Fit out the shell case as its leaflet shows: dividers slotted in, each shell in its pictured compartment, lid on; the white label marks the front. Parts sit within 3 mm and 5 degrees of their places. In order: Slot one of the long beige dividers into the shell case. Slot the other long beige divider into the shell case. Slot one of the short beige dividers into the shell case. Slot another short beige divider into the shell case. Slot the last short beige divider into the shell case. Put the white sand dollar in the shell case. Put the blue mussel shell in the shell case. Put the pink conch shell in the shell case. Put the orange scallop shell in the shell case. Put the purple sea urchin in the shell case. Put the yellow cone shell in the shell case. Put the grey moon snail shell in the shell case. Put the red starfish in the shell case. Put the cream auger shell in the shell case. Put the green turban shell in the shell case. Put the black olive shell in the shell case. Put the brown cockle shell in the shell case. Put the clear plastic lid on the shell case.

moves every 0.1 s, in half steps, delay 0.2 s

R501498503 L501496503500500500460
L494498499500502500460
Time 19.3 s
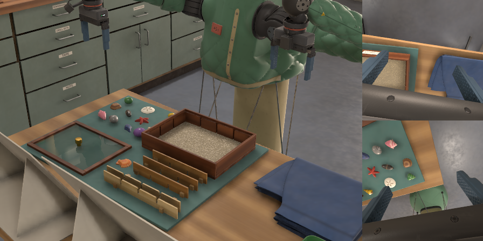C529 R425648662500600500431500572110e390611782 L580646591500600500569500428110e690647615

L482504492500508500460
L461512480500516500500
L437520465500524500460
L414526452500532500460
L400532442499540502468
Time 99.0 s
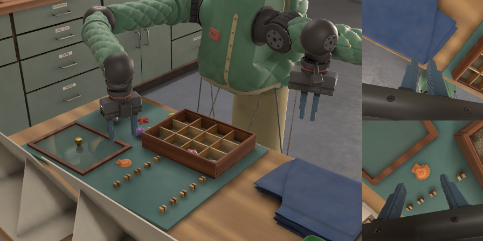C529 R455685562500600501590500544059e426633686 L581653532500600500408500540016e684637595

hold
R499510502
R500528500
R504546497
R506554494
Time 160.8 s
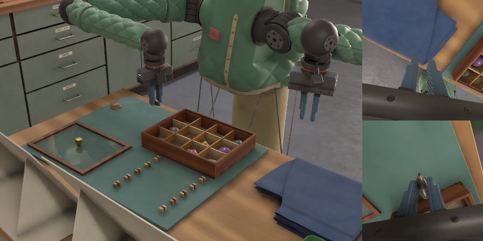C529 R484687621500600501580500560017e401632716 L581653532500600500409500540016e683637595

R586498457498472499500
R560498471500480500500
R537498484500488500500
R516496493
R504496500498498499500
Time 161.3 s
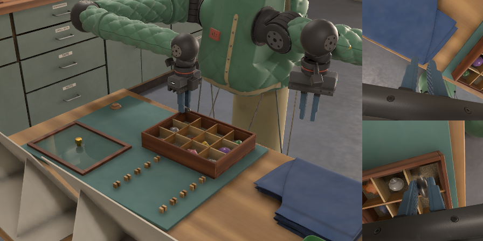C529 R503687611499600501565500576017e413632699 L581653532500600500409500540016e683637595

hold
hold
R499508502
R501520503
R501534503
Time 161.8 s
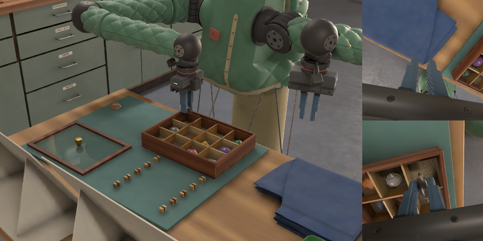C529 R504688610500600500564500577017e414633699 L581652532500600500409500540016e683637595

R501540503
R500542504
R498538503
R499530502
R501522503
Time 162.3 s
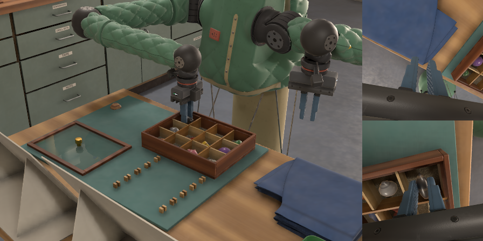C529 R504699610500600500564500577017e413639698 L581652532500600500409500540016e683637595

R501512503
R499504502500500500510
R499500502500500500506
R501498503
hold
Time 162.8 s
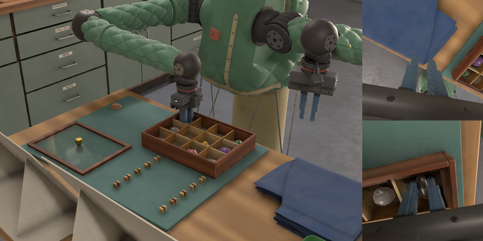C529 R504702610500600500564500577025e413641698 L581652532500600500409500540016e683637595

hold
hold
R501482503
R501464503
R499436502
R499416502
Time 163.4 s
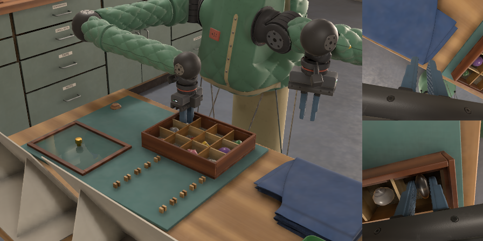C529 R504699610500600500564500577023e413639698 L581653532500600500409500540016e683637595

R501412503
R500428504500500500527
R491454509
R481476514
R464492528
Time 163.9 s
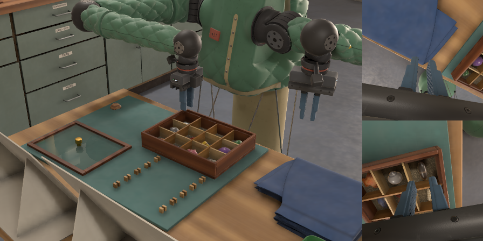C529 R503681611500600500564500577037e413630700 L581652532500600500409500540016e683637595

R449496538
R435498546500502500500
R427498553e453506563
R424498554500504500500e457502565
R424496554500506500500
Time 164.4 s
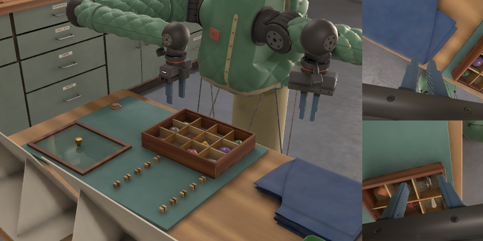C529 R491680619500600500564500576050e403630713 L581652532500600500409500540016e683637595

R424496554500508500500
R424496554500512500500
R424498554500514500500
R424498554502514501500
R422496553502512501500
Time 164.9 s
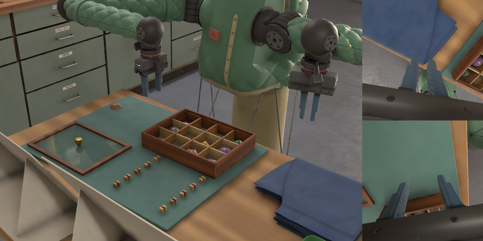C529 R471680633500600500570500571050e391631734 L581652532500600500409500540016e683637595

R424498554500512500500
R424500554500514500500e474508575
R424502554500514500500e479504575
R431510549500512500500
R442520543500510500500
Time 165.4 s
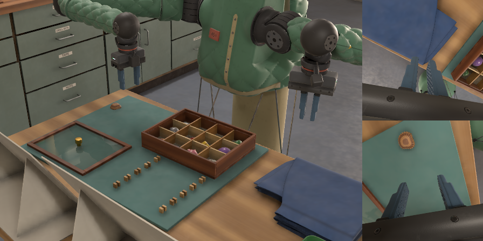C529 R448680648500600500579500561050e384632756 L581652532500600500409500540016e683637595

R457518531502508501500
R475514520
R490506510
hold
hold
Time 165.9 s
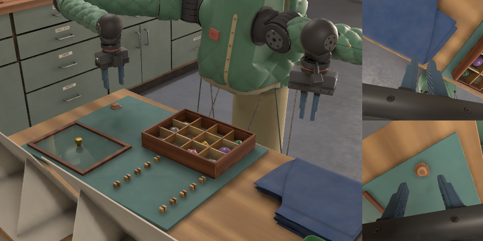C529 R438685654500600501582500557050e381635767 L581653532500600500409500540016e683637595

hold
R500512500
R501528498
R502546497498498499500
R505556496498496499500
R505560496500494500500
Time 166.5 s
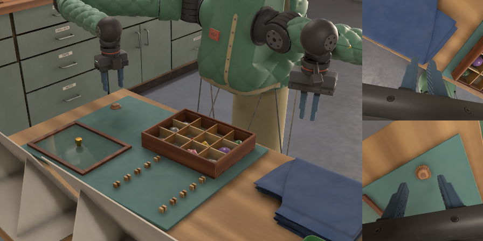C529 R439690654500600500582500557050e381638766 L581652532500600500409500540016e683637595

R505554496e502528480
R502544497499496502500e501520487 Le493486496
R502530501
R501520503
R500504500498500499500
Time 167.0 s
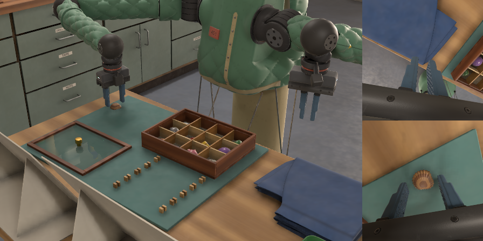C529 R439704653499600500580500560050e381645764 L581653532500600500409500540016e683638595

hold
hold
R501500503500500500486
hold
hold
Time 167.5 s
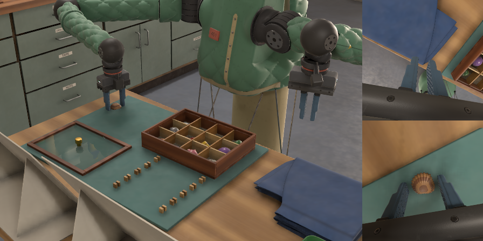C529 R439705652500600500580500560042e381645764 L581653532500600500409500540016e683637595

R499500502500500500496
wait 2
R501486503500502500500
R505470498500504500500
R520444488500514500500
R538426478500524500500
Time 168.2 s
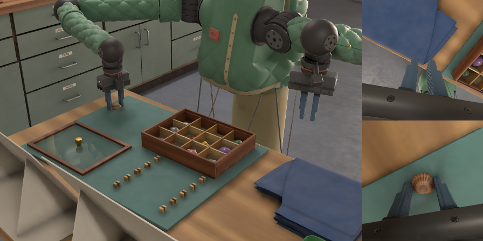C529 R440702652500600500581500559038e381644764 L581653532500600500409500540016e683637595

R561422461500540500500
R580436446500554500500e529456404
R593458435500564500500
R600478432499568502500
R604492430497570501500
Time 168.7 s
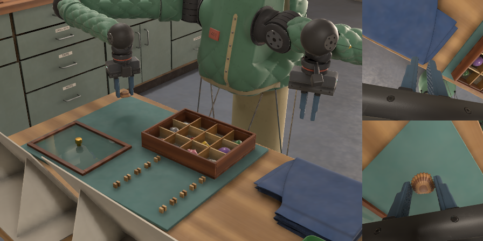C529 R454687642500600500596500529038e387634745 L581653532500600500409500540016e683637595

R603496431498570499500
R602498433498570499500
R605496431498570499500
R605498431500570500500
R603498431500570500500e576486396
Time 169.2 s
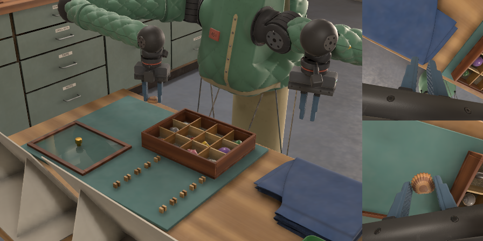C529 R481686623500600500594500466038e401630716 L581652532500600500409500540016e683637595

R601496430497570501500
R603494431497570501500
R602498433498570499500
R600498432498568499500
R591496439497562501500
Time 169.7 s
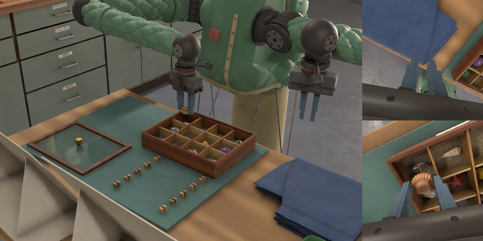C529 R508686604500600501556501417038e422625691 L581653532500600500409500540016e683637595

R576496451497552501500
R551496467498536499500
R531496481498524499500
R511496492
hold
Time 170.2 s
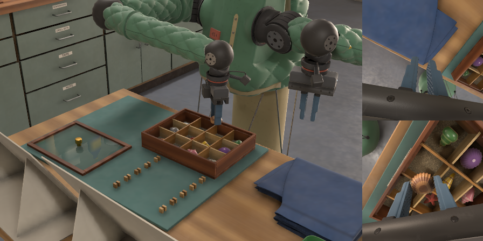C529 R529686590500600500510500401038e438623679 L581653532500600500409500540016e683637595

R501498503500500500500
hold
R501498503
R501506503
R500518504
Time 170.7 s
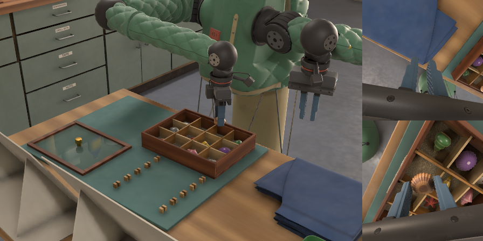C529 R529686589500600500509500400038e439623678 L581653532500600500409500540016e683637595

R500532504
R500540504500502500500
R503542504
R503540504
R503532504
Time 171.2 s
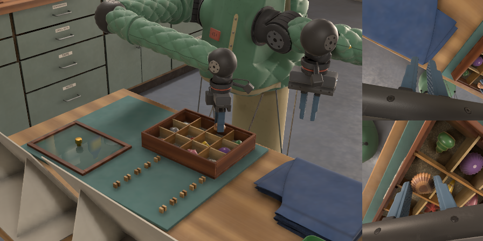C529 R529694590500600500508500400038e439628677 L581652532500600500409500540016e683637595

R500520504500500500500
R501510503
R499504502500500500510
R501500503500500500503
hold
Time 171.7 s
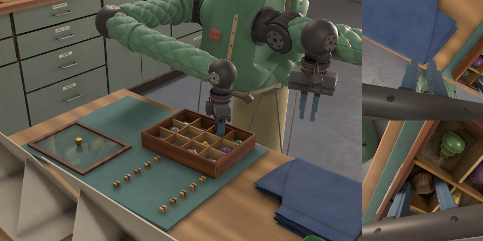C529 R530701590500600500508500400038e439631677 L581652532500600500409500540016e683637595

hold
hold
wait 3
R499492502
R499484502
R499474502
